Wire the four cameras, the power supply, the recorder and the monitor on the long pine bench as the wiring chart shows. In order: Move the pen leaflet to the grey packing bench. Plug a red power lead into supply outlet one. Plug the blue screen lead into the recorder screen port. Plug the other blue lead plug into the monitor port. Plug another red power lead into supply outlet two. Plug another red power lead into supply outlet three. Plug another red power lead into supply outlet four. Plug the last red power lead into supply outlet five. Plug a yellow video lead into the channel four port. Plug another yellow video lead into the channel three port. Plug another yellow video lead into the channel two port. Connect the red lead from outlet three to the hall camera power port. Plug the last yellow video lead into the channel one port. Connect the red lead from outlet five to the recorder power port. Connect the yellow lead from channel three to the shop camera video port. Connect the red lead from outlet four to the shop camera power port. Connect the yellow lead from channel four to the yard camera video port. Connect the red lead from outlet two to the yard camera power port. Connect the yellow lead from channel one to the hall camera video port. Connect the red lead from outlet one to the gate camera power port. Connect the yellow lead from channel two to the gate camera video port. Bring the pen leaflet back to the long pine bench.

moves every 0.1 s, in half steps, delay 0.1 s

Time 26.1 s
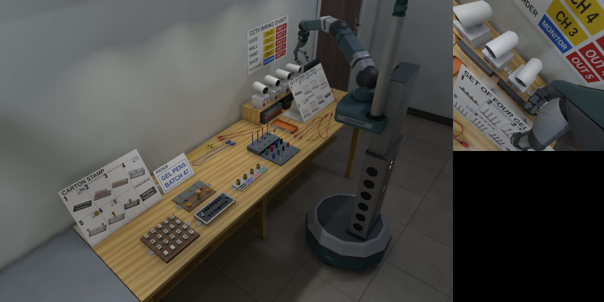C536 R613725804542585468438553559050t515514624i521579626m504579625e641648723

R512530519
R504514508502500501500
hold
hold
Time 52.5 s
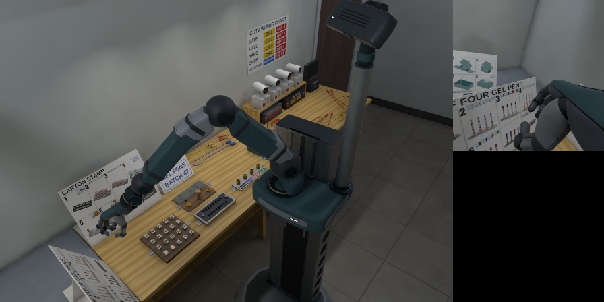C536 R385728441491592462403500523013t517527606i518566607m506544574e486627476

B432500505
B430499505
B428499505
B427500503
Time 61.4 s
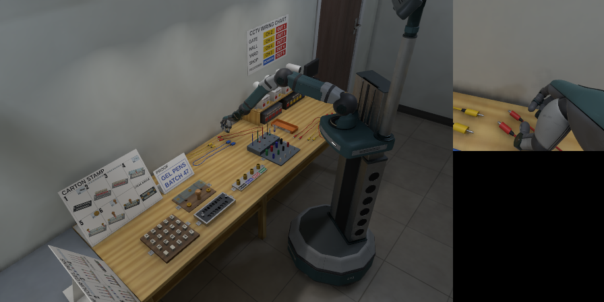C536 R470798707466592480450500587013t517527606i518566607m506544574e558690660

R457546473501492502500
R462552476501494502500
R477546486
R490532495
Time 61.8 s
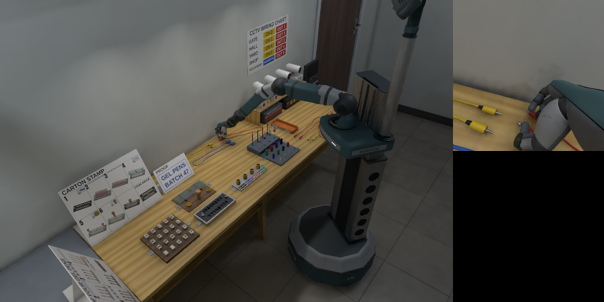C536 R462807702467592479446500584013t517527606i518566607m506544574e555701658

R498516499
R499506498
hold
hold
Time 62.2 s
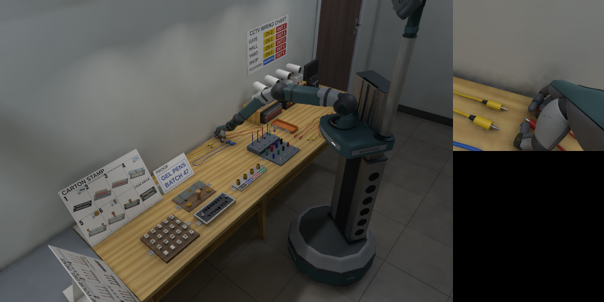C536 R461811701466592479446500584013t517527606i518566607m506544574e555706657

hold
R500502500
R500504500
R500504500
R500504500
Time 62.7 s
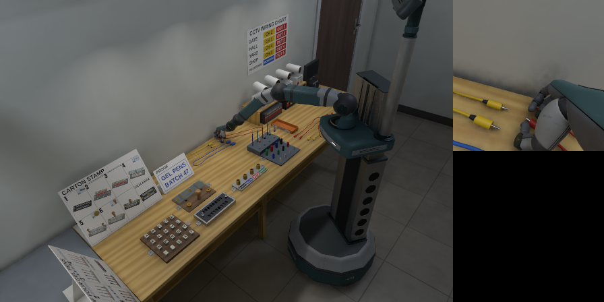C536 R461812701466592479446500584013t517527606i518566607m506544574e555706657

R500506500
R500506500
R502508499
R502510499
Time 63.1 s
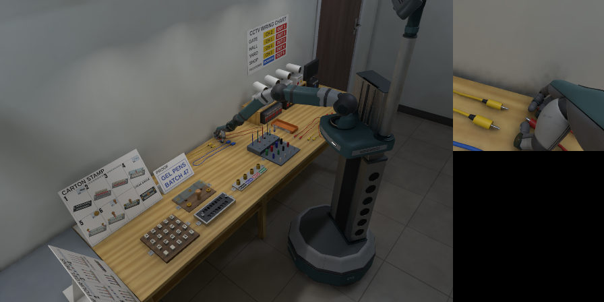C536 R461812701466592479446499584013t517527606i518566607m506544574e555707657

R500500500i499500501
Ri499501501
hold
hold
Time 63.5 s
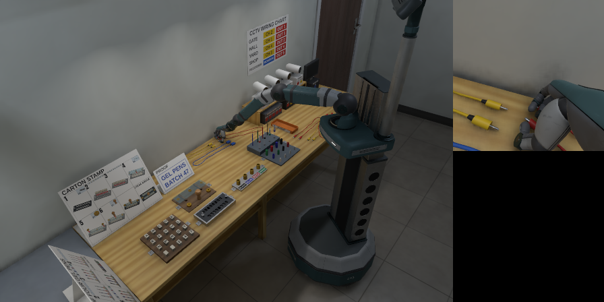C536 R461812702466592479446499584013t517527606i517567608m506544574e555707657

hold
hold
hold
R501502498
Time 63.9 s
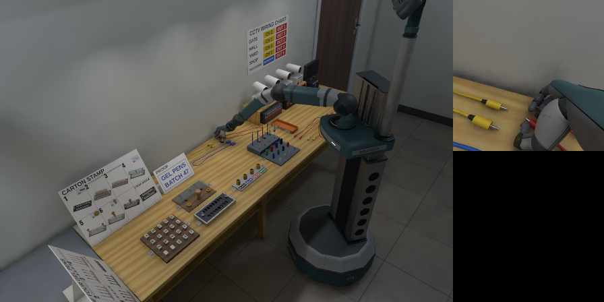C536 R461812701466592479446499584013t517527606i517567608m506544574e555707657

R501502498499500498500
R501504498
R501506498499500498500
R501508498i500499500
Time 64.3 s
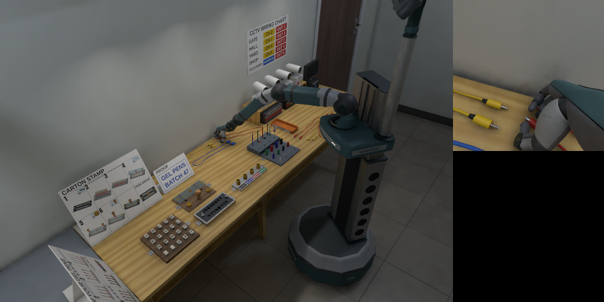C536 R461812701467592479445500584013t517527606i517567608m506544574e555707657

R501510498
R501512498
R499500498
hold
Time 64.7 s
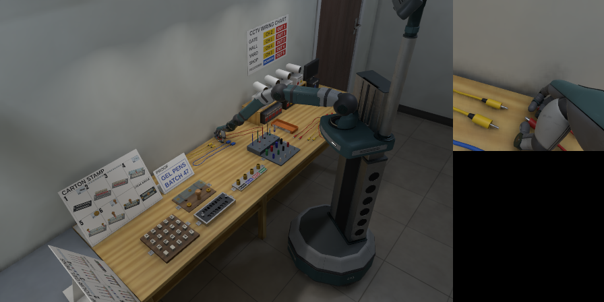C536 R461812701467592479445499584013t517527606i517567608m506544574e555707657

hold
R499502498500500500500
R499502498
hold
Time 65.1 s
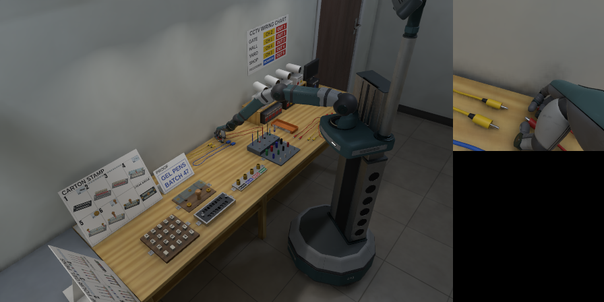C536 R461812701467592479445500584013t517527606i517566608m506544574e555707657

hold
R501502496
R501500498
R511500501498502499500
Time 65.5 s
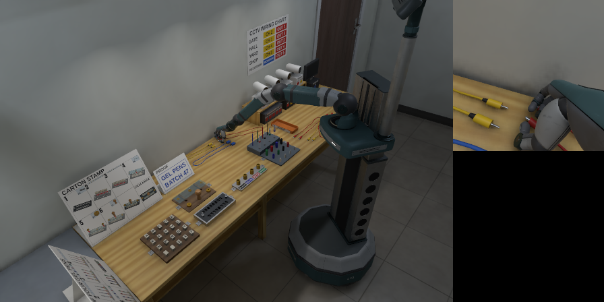C536 R461812701467592479445500584013t517527606i517567608m506544574e555707657

R521502506
R525502507500504500500i499500499
R525502507
R516502506
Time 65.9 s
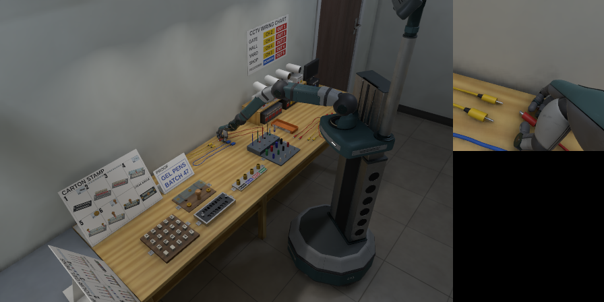C536 R466812702467592479447500585013t517527606i517566607m506544574e556703659

R505504503
hold
R500504500
Ri499500501
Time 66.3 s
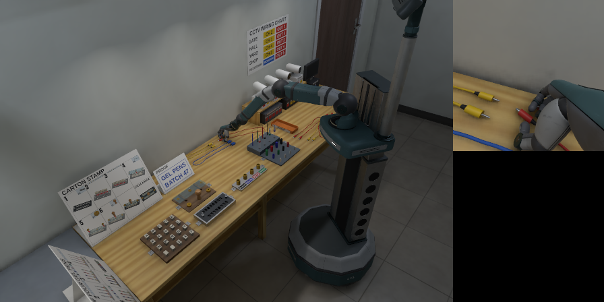C536 R467812703467592480447500585013t517527606i517566607m506544574e556703659

hold
hold
hold
Rt500505500i500495500
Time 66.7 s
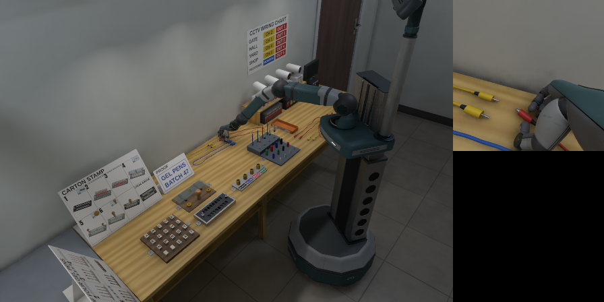C536 R467812703467592480447500585013t517527606i517566608m506544574e556703659

hold
hold
Ri500495500
Rt500502500i500496501
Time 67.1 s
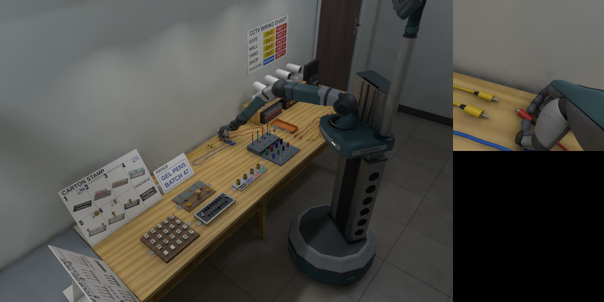C536 R467812703467592480447500585005t517532607i518561607m506544574e556703659

Ri500496501
Rt500503500i500495500
Rt500503500i500497500
Rt500500499i500498499
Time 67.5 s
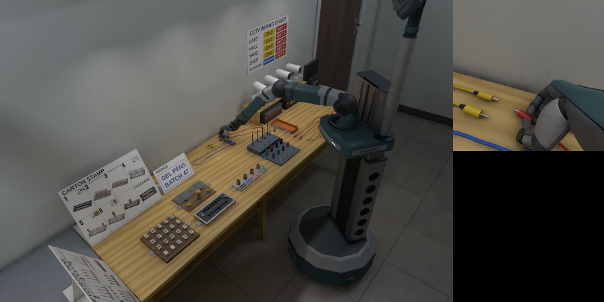C536 R467812703467592480447500585002t517533607i518557609m506544574e556703659

Rt501502498i501497497m500500498
Rt501504497i501495496m500500497
Rt501505497m500500497
Rt501505498i501494498m500500497
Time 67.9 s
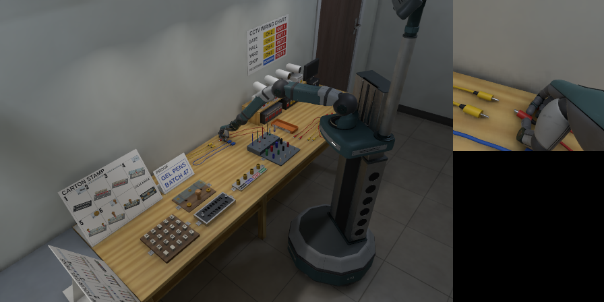C536 R467812703467592480447500585001t518534606i519556608m506544572e556703659

Rm500500497
Rm500500497
Ri501494497m500500497
hold
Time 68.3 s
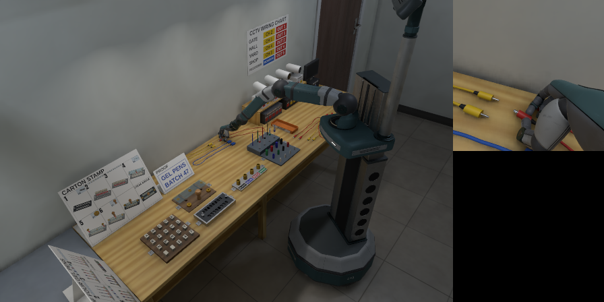C536 R467812703467592479447500585001t518534606i519556608m506544568e556703659

Rm500500497
hold
Rm500500497
R500502500503494495500
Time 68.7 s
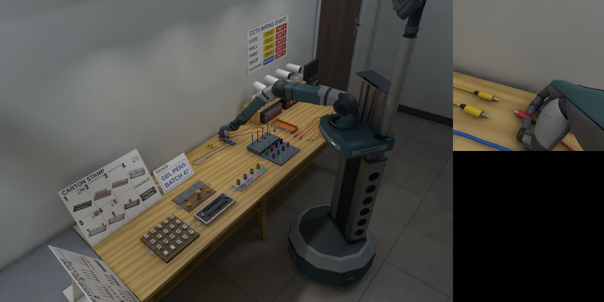C536 R467812703467592479447500585001t518534606i519556608m506544565e556703659

R498502501509484489500
R498500499518472482500i501495497m500501499
R498500499524460474500t500505498
R496500499524458474500t500504498m500501499
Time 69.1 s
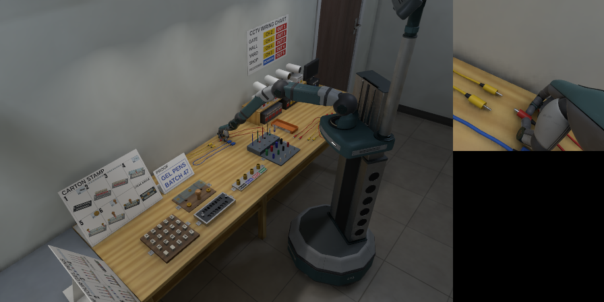C536 R467812703480597484435499576001t518534606i519556608m506544563e556703659

R498500501517466480500t500502499i501497499
R500500500509480489500m500500502
R500500500503492495500
Rm500499503
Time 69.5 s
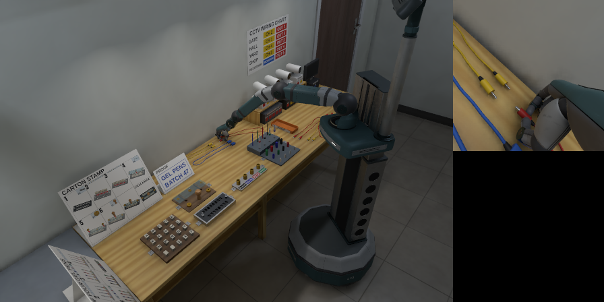C536 R468812703495600493420500560001t518534606i519556608m506545564e555705658

R500500500500500500500t499502499
Ri500497498
Rt500505497i501495497
Rt500507496i501493496m500501499
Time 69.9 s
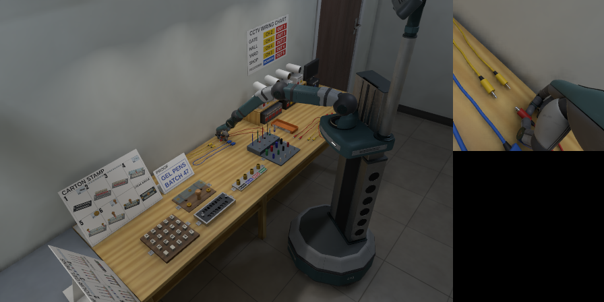C536 R468812703495600493420501560001t518534606i519556608m506544566e555705658

R500488500m500501498
R502470501i501492496
R512440505498504501500m500500498
R526410511496508501500
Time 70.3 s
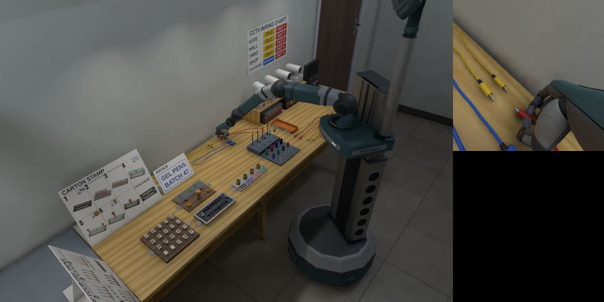C536 R469806704495600492421501561001t518534606i519556608m506545564e556698658

R547398517494512500500t501508496
R566402524494518500500t501510495i502490494
R578412529492522500500t501511494i502489493
R586422531490524501500t501513493i501487492
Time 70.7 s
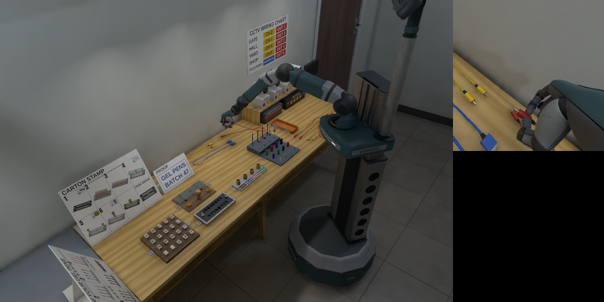C536 R479787708492599489428502569001t518534606i521556608m506545563e561680659

R593430533489526499500t501514492i500486491
R598438533487528500500t502516491i501485490
R602450534488530502500
R606460535490532501500
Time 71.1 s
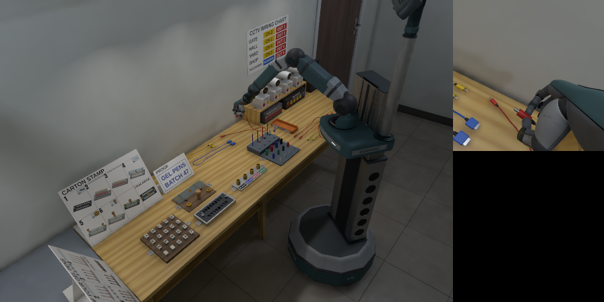C536 R499773714488598483443507582000t517535606i519555608m506545563e573661660

R611470536488532502500
R612480533488534502500
R611492536490534503500
R612500540490534503500
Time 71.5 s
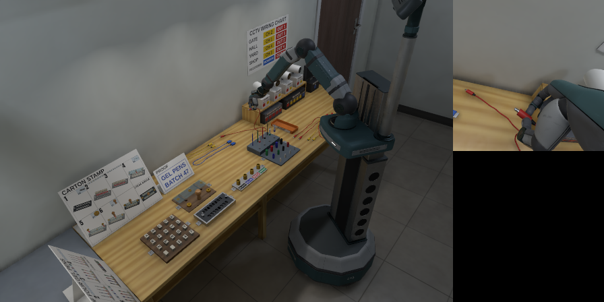C536 R524767722480596479467513594001t517535606i519556608m506545563e587649662

R610506546490536503500
R606512554490536503500
R600518562492534502500
R597522567492534502500
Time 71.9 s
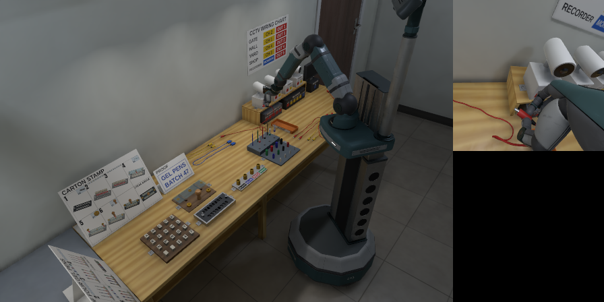C536 R543769731473594479490519598001t517535606i519556608m506545563e594647666

R595524572495532504500
R591524575495532504500
R590526577495532504500
R589528580497530503500
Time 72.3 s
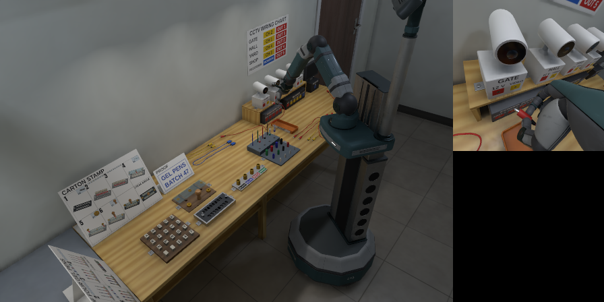C536 R562774747466592482513524596001t517535606i519556608m506545563e602651674

R587530581497530503500
R587532581495530504500
R586534579495532506500
R582536573494534508500
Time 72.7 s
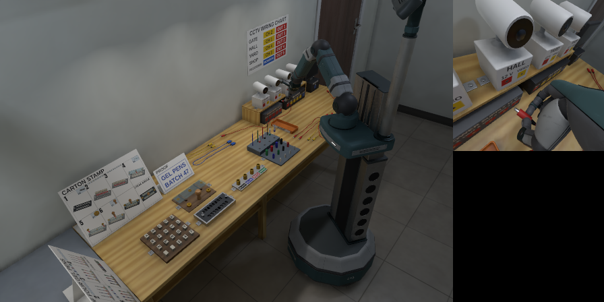C536 R580781764460591487534528590001t517535606i519556608m506545563e609660684

R560536540491538511500
R524538497488540514500
R484534453486536515500
R453526420487526512500t502512494i502489493m500501499
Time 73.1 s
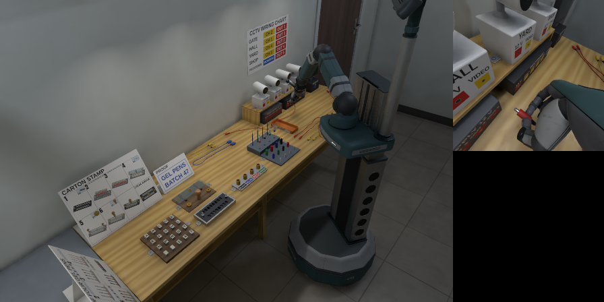C536 R588789769449586492555539574000t517535606i519555608m506545563e614669690

R435518407488516510500t502507497i502493496
R425518403488510508500
R418520408488508508500t502508496i499492495
R410526414489506505500t502510495i500490494
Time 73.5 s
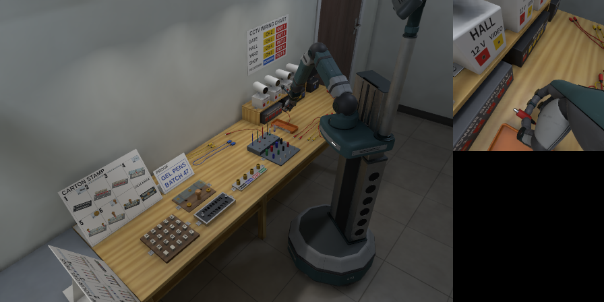C536 R574793749442581492560550563001t518535606i521556609m506546562e606665686

R408532438489502503500t502507496i500492495
R414538469492500502500
R431536493496498501500t502508496
R456524507498498501500t502510495i501490494
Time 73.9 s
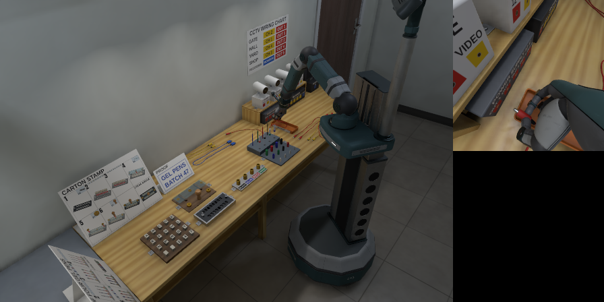C536 R555800739439578487559556558001t518534606i520555608m506546562e595668683

R478512509t502511494i501489493
Rt501510495i499490494
Rt502508496i497492495
Ri499493495
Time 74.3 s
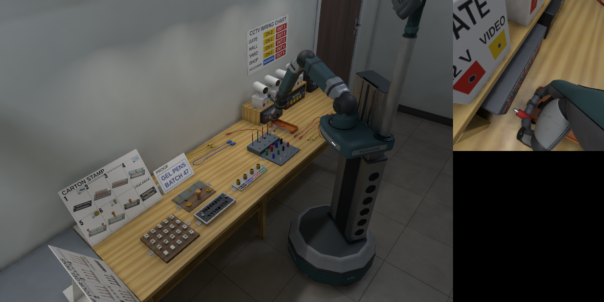C536 R551803740439578486559556558001t518534606i519555608m506546562e591673684

Ri502493496
hold
hold
R499500498
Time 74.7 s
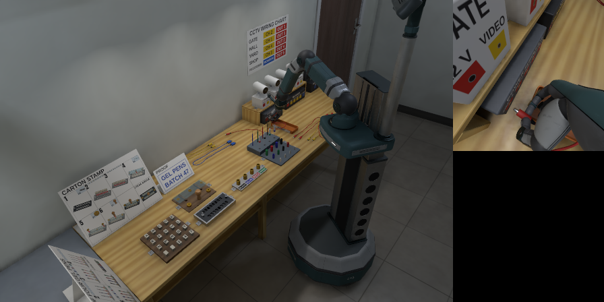C536 R551803740439578486559556558001t519534606i520555608m506546562e591673684

hold
hold
hold
R502504506
R503506511
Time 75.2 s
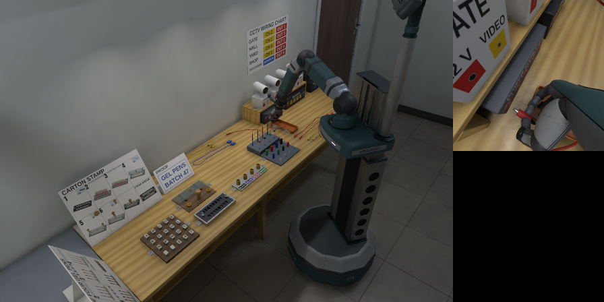C536 R551803740439578486559556558001t519534606i520555608m506546562e591673684

R500512513
R495516510i500492495
R491518505t502511494i501491494
R490518501t502513493i501491494
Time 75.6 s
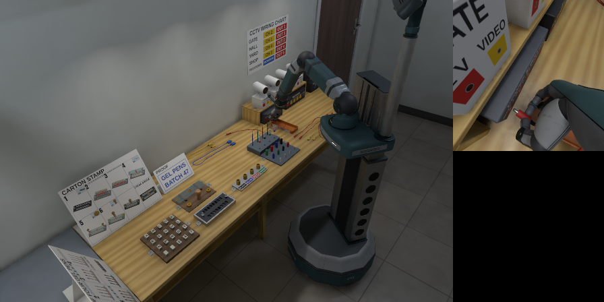C536 R551804743439578487559556559001t519533607i519554608m506546562e592675685

R487518500t500514492i501489492
R487504504t500512493i499489492
R492500500t500510495i499490494
Rt501511494i500489492
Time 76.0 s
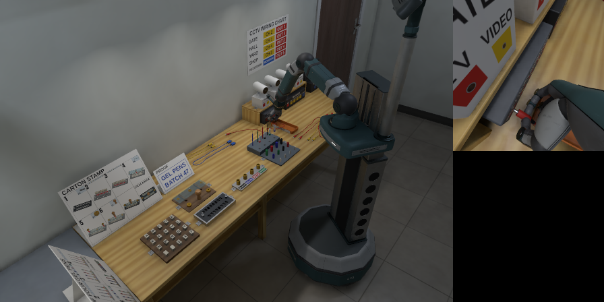C536 R550806743439578486559556558001t518534607i521555608m506546562e591678686

R496500501t502512494
R498502501500500500500t502513493i503487491m500500501
Rt502515492i503486490
Rt502516491i503485489
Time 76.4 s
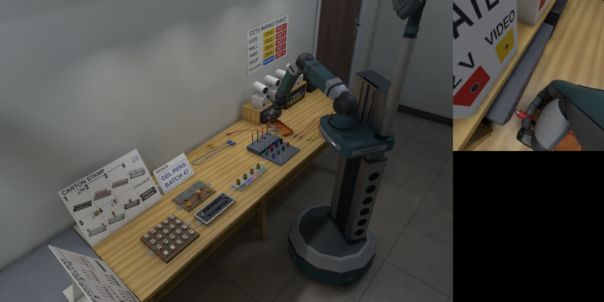C536 R549806743439578486559556558001t518534607i519555609m507545561e591678686

Rt502514492i503486490
R498500501t502512494i502488492
R499498502t502510495i502490493
R499496502t501509496i501491494
